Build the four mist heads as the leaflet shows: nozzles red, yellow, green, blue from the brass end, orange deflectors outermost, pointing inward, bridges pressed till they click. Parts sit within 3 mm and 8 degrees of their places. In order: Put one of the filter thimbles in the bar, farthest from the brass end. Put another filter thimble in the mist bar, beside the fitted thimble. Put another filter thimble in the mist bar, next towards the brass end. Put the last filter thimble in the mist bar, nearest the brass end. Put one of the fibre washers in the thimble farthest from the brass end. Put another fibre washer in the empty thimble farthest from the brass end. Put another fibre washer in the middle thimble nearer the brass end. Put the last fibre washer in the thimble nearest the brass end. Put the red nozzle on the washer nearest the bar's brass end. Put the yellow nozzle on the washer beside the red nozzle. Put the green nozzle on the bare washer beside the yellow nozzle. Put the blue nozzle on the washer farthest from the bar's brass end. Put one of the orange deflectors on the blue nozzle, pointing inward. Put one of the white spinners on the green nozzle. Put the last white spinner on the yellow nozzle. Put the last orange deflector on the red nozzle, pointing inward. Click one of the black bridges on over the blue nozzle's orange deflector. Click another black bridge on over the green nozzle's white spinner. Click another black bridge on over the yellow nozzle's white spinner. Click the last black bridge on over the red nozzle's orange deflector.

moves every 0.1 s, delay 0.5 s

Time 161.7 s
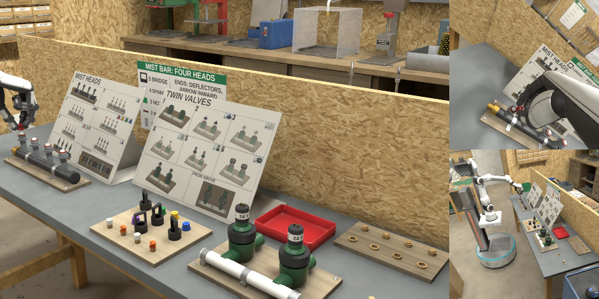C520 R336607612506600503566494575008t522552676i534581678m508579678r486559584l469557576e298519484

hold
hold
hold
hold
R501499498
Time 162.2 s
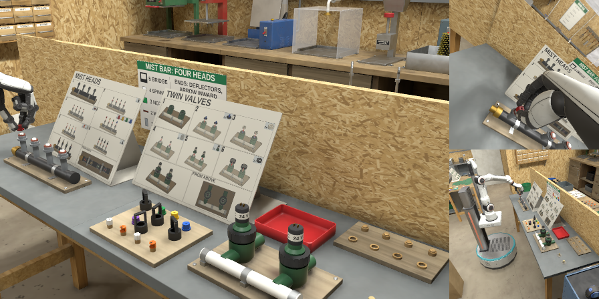C520 R335608613506600504566493575008t522551677i534580678m508579678r486559584l469557576e298519484

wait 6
R500504499
R500508499500500499500
R501508499
R501505499
R501502499
hold
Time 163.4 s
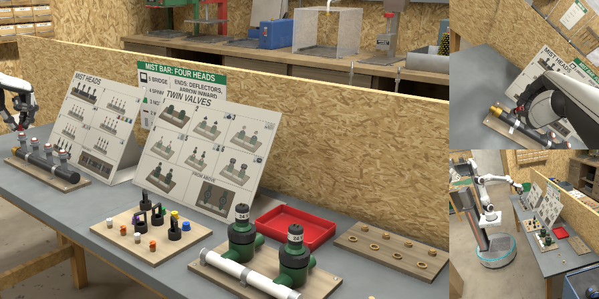C520 R335608613506600504566493575008t522551677i534580678m508579678r486559584l469557576e298519484

hold
Rt500502499i500498499m500499499
Rt501500500i500499500m500499500
Rt500499500i500501500m500501500
Rt500499500i500502500m500502500
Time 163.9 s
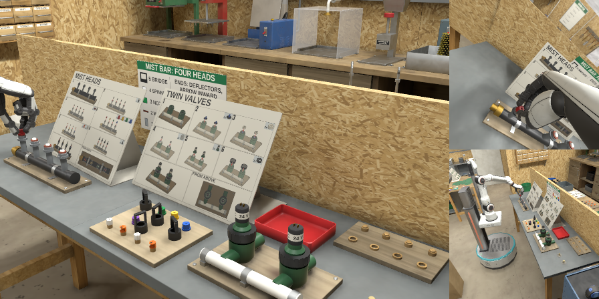C520 R336612613507600504565493575008t522551677i534580678m508579678r486559584l469557576e298519485

Rt500498500i500503500m500503500
R500500499t500497500i500503500m500504500
Rt500496500i500505500m500506500r500500503l500499502
Rt500498500r500501505l500500504
Rr500500505l500500504
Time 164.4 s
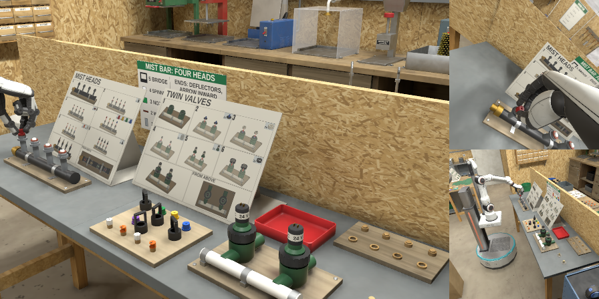C520 R336612613507600504566493575010t522550677i534581678m508580678r486559584l469557576e298519485

Rr500501504l500501504
Rr500500503l500500502
Rr500500503l501500502
Rr500499502
Rl501499501
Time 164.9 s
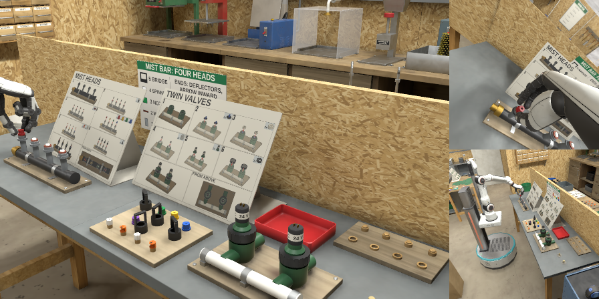C520 R336612613507600504566493575020t521546677i534587678m508587678r486559588l469557580e298519485

Rr500499501l500499501
R500494499r500499501l500499501
R500486499r500499501l501499501
R509483493r500499501l501499501
R525486482
R538491472500499500500
R543494468500498500500
